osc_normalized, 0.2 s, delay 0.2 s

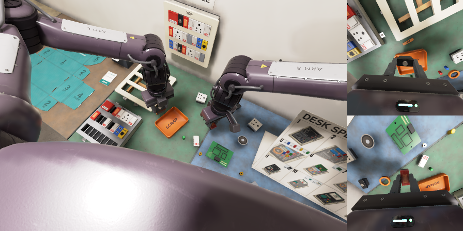R 428 -43 110, 1 2 -100, -68 74 1, 21. L 432 180 109, 0 0 -100, 71 -71 0, 44. Base. Camera 118 20 712, 44 14 -89, 30 -95 0

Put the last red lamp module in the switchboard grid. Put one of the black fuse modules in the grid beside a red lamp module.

[-0.041, 0.029, 0.005, -0.001, -0.006, 0.205, 1.00, 0.000, 0.000, 0.000, 0.000, 0.000, 0.000, 0.38, 0.000, 0.000, 0.000]
